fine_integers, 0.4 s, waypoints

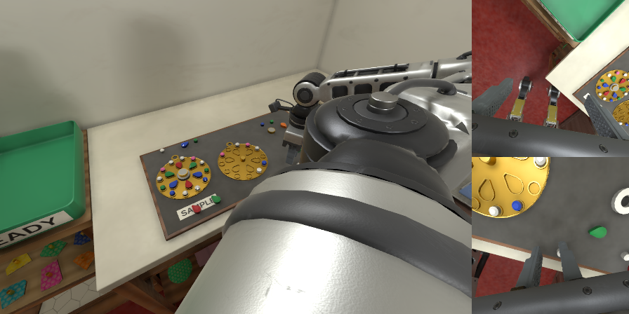R 147 -517 836, 0 0 -100, 0 -100 0, 26. L 462 -13 1089, 0 0 -100, 0 -100 0, 110. Base. Head -60 45. Camera 80 -70 1253, 35 -61 -71, -87 -50 0
14688,-51656,83552,31411,45,-7,2642,46227,-1257,108901,31416,-2,-5,11000,0,0,0,-10466,7871

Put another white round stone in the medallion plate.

12142,-52872,82272,31417,42,-42,2642,46248,-1251,108894,31417,2,-1,11000,1,0,2,-10455,7870
